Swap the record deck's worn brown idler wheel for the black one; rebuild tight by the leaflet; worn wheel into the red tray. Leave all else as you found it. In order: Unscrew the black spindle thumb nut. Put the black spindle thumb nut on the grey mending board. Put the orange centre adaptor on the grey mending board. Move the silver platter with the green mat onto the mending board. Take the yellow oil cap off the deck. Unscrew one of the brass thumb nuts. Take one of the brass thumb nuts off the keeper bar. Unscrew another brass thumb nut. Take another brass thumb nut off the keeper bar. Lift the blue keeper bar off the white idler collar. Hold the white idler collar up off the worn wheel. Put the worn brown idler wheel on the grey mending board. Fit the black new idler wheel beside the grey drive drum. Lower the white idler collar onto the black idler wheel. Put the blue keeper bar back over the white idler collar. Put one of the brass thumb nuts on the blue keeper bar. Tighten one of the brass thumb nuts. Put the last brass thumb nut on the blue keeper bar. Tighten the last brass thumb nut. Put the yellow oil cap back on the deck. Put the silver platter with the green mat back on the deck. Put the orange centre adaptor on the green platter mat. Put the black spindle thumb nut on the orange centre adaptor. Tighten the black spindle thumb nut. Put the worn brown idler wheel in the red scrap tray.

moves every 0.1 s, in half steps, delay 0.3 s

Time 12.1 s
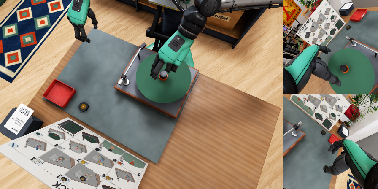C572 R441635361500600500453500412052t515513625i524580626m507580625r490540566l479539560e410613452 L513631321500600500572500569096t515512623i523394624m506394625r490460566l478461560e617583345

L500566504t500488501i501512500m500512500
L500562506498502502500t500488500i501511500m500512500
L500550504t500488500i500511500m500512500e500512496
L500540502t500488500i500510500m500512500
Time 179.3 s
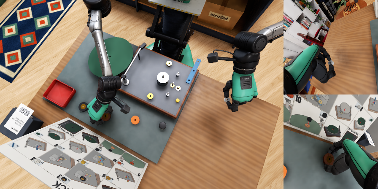C572 R447679283500600500425500434039t516516624i524569625m506570625r490543556l478542551e451619384 L569651291501600493490507599005t517467606i518440608m506455563r490457556l478458551e642603360

Rt500495500i500510500m500508500r500498504l500499503
Rt500495500i500511500m500509500r500499503
Rt499495500i500510500m500508500r500498507l501498506
Rm500505501r500500504l500499504
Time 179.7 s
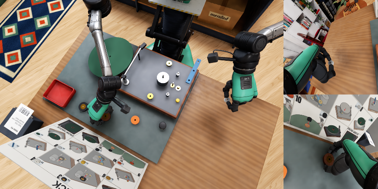C572 R448679283500600500425500434045t515515624i524573625m506575625r490543557l478541551e451619384 L569651291501600493490507599005t517467606i518440608m506455563r490457556l478458551e642603360

R498496502r500500504l500500503
R498484502t500506500i500499501m500500501r500499504l500499503
R498472500t501520498i499491500m500492499r500499501l501500501
R502466500t503536492i498482498m499483496r500500498l501500498
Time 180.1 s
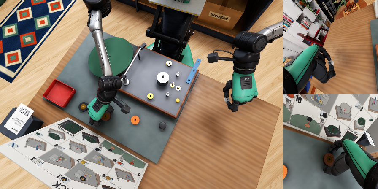C572 R448679283500600500425500434056t515511624i524583625m506581625r490541563l478540557e451619384 L569651291501600493490507599005t517467606i518440608m506455563r490457556l478458551e642603360

R498462502t500497500i500499500m500499500r500500501l501500501
R492452504t499486502i501504500m500504501l500500502
R476454511t499480503i501508501m500508502r500500502l500500502
R457468521r500500501l500500501e461494521
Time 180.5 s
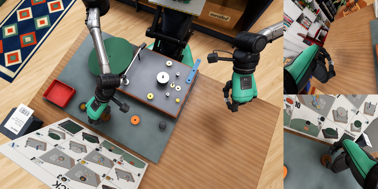C572 R447672283500600500425500434021t516535621i523571624m506571623r490541564l479539557e449616384 L568651291501600493490507599005t517467606i518440608m506455563r490457556l478458551e642603360

R439484528t500497500
R431498532
R429500532
R431502532
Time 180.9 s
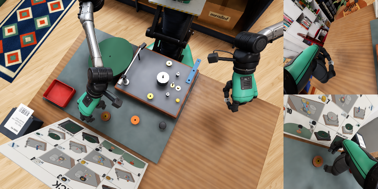C572 R439666287500600500425500434048t515516624i524579625m506578625r490540566l479539560e442614388 L569651291501600493490507599005t517467606i518440608m506455563r490457556l478458551e642603360

R439502530
R451502524
R468500515
R486500506 Lt501497498
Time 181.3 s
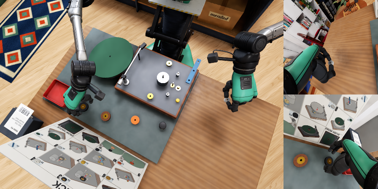C572 R425666293500600500425500434049t515515624i524579625m506578625r490540566l479539560e433614395 L568651291501600493490507599005t517467606i518440608m506455563r490457556l478458551e642603360

hold
hold
R498518500
R496538498500500502500
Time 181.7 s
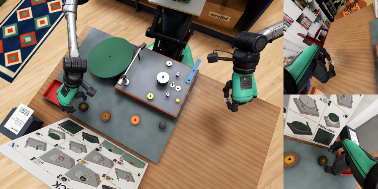C572 R421666295501600500425500434049t515515624i524579625m506578625r490540566l479539560e431614398 L568651291501600493490507599005t517468606i518440608m506455563r490457556l478458551e642603360

R496548498
R496542498
R498532500
R500522500
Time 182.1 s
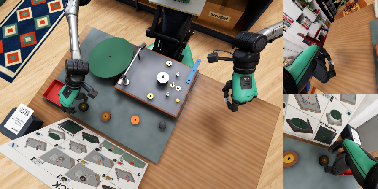C572 R421671295500600500425500434049t515515624i524579625m506578625r490540566l479539560e431616397 L568651291501600493490507599005t518468606i518440608m506455563r490457556l478458551e642603360

R500516500
R500514500
R500510502
hold
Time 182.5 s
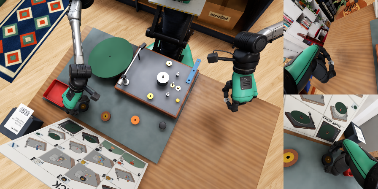C572 R420678295500600500425500434049t515515624i524579625m506578625r490540566l479539560e433619397 L568651291501600493490507599005t518468606i518440608m506455563r490457556l478458551e642603360

R500502502502500500500
R500502500
Rm501501500
hold
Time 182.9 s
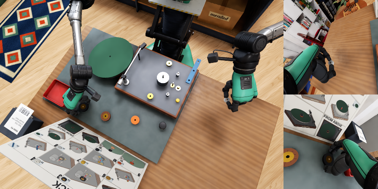C572 R420679295499600500425500434049t515515624i524579625m506578625r490540566l479539560e433620397 L569650291501600493490507599005t518468606i518440608m506455563r490457556l478458551e642603360

Rt500503500i500497500m500497500
Rt500505500i500495500m500495500
hold
Rt500499500i500495500m500495500
Ri500495500m500495500
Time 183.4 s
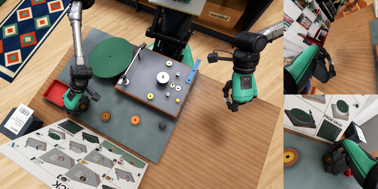C572 R420679295499600500425500434046t515516624i524578625m506576625r490540566l479539560e433620396 L568651291501600493490507599005t518468606i518440608m506455563r490457556l478458551e642603360

Ri500495500m500495500
Ri500494500m500495500
Ri500494500m499500500
Ri500494500m500501500
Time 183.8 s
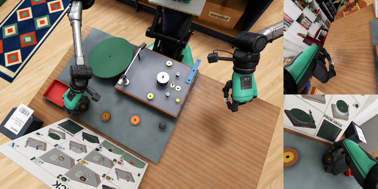C572 R420679295499600500425500434042t515515624i524574626m507571625r490540566l479539560e433620396 L568651291501600493490507599005t518468606i518440608m506455563r490457556l478458551e642603360

Ri500493500 Lt499497498i502508495
Ri499493499
Rt500506500i499496499m500497499r500500499
Rt501512499i499495498m500495498r500500497l500500498
